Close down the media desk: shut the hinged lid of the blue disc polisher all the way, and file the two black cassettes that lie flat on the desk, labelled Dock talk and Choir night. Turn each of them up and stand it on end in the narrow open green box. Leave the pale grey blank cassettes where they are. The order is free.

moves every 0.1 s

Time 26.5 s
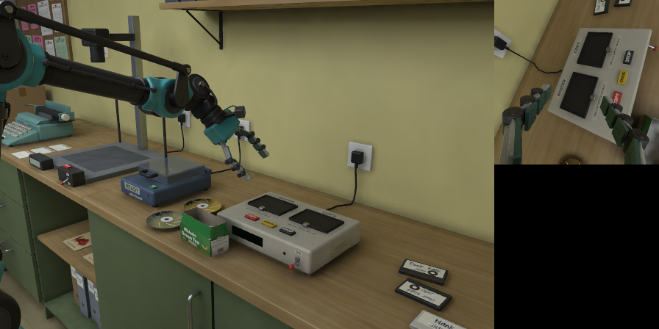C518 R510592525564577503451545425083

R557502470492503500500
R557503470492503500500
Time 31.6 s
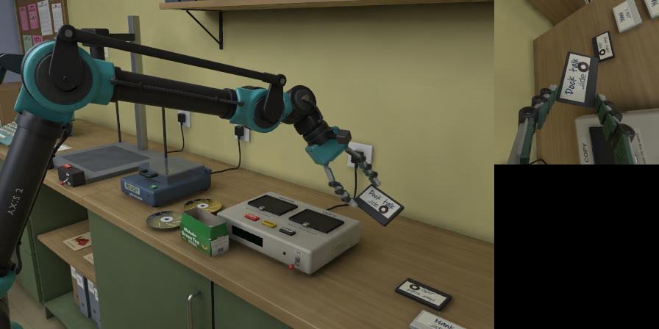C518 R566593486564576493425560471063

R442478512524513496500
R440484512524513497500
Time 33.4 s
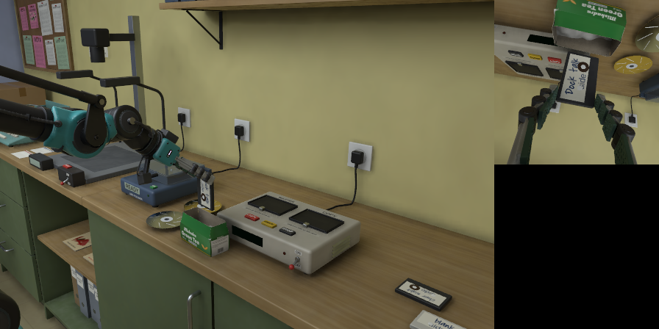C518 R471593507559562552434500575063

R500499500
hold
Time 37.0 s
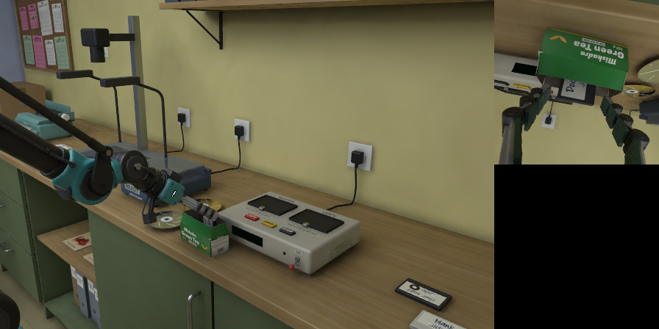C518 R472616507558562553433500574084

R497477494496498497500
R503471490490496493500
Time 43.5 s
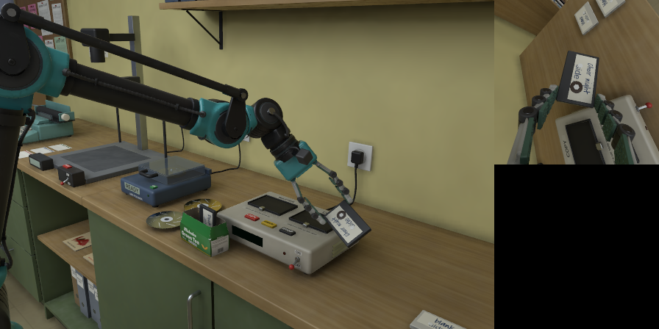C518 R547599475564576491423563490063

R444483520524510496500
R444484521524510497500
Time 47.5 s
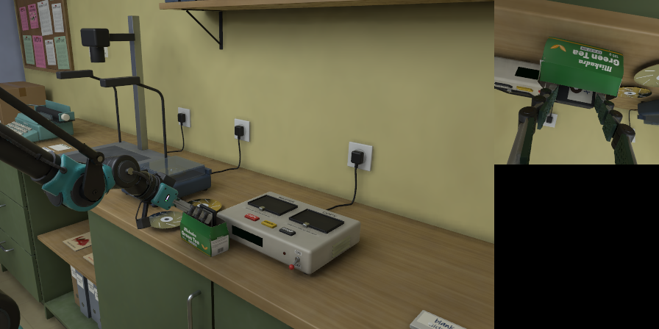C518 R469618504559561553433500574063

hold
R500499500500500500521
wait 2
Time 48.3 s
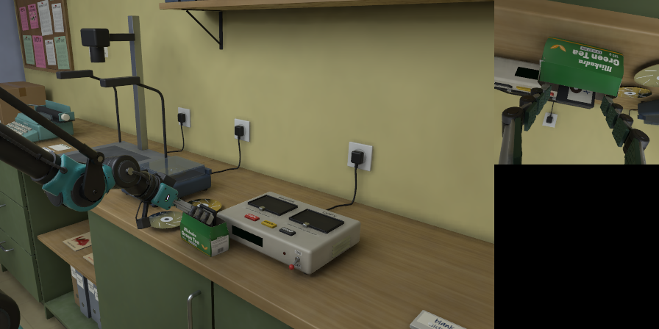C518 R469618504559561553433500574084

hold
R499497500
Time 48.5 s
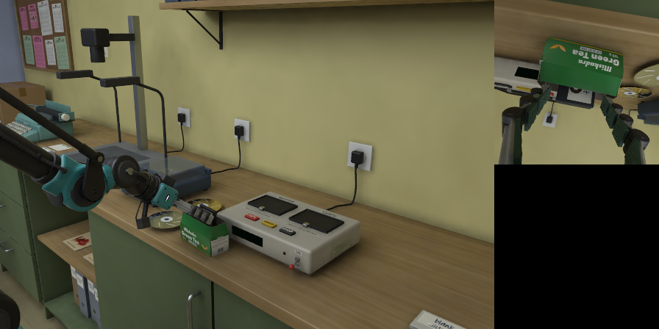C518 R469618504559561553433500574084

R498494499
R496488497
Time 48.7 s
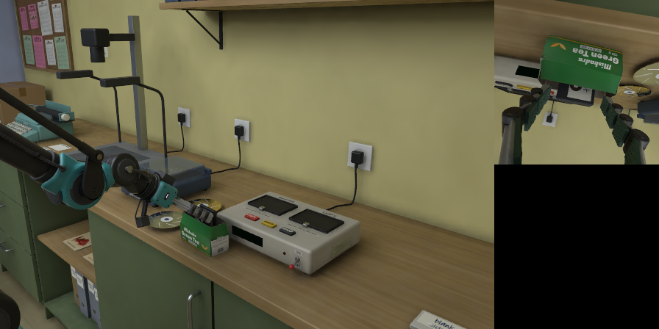C518 R468616504559561553433500574084

R494479494
R491469490500499500512
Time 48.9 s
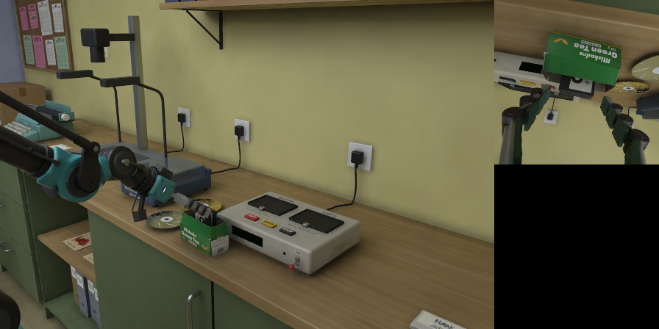C518 R467611502559561553433500574084

R487459486
R484455484500500500532
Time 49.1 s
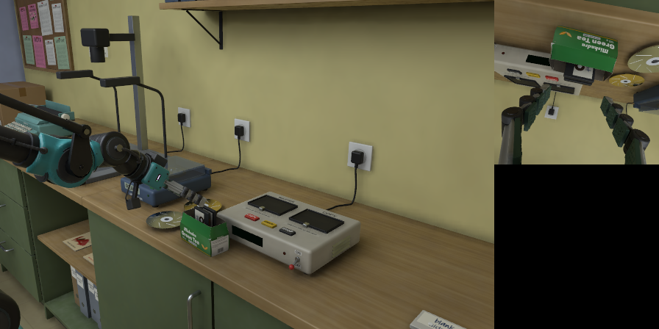C518 R464602499558561553433500574087

R482456483
R485464485501500499500
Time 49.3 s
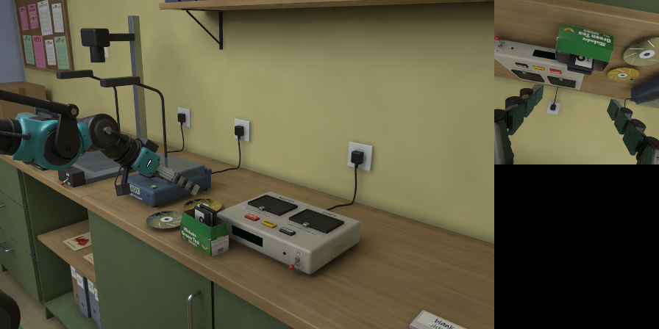C518 R460593495558562553433500574110

R490475489
R495485494
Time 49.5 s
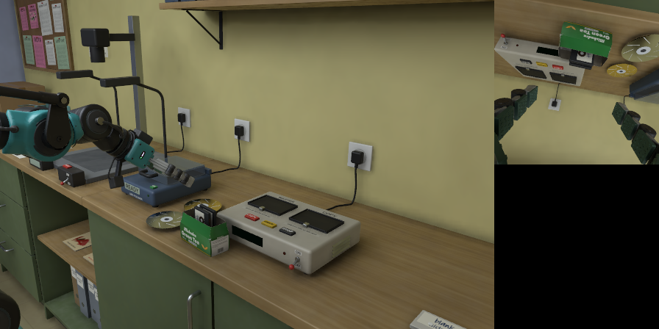C518 R459589493558561553433500574116

hold
hold
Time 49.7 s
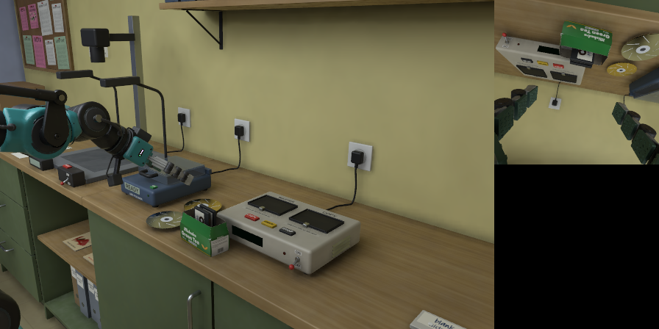C518 R458588493559561553433500574116

hold
hold
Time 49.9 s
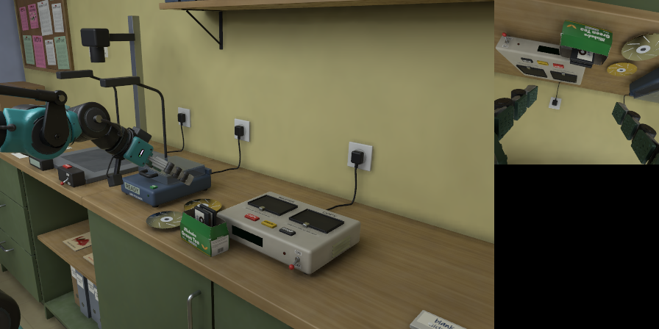C518 R459588493559561553433500574116

hold
hold
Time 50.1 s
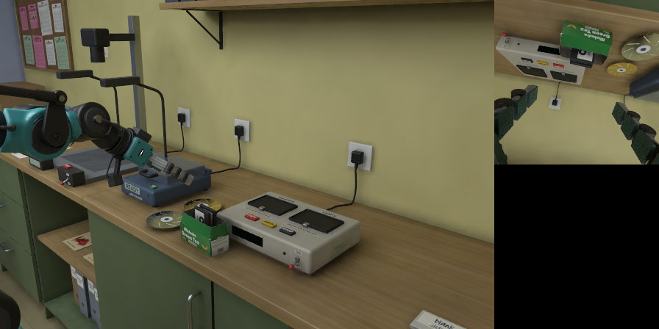C518 R459588493559561553433500574116

hold
hold
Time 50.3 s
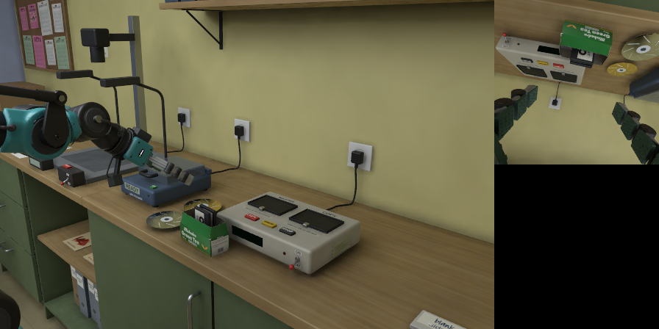C518 R459588493559561553433500574116

hold
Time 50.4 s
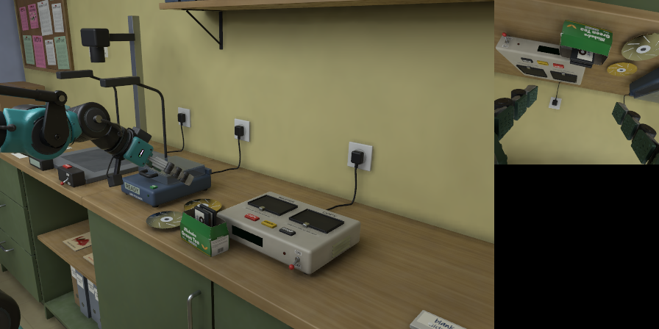C518 R459588493559561553433500574116

hold
R499499500
done
